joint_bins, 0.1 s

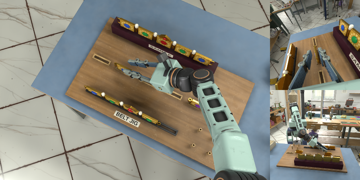R joints 5 67 12 66 63 47 64, 734 241 100, 28 78 -56, 94 -34 -1, 27. Torso joints 436. Base. Camera 408 189 1039, 25 3 -97, 12 -99 0

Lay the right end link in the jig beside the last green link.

128 133 129 126 129 127 125 49 128 128 128 128
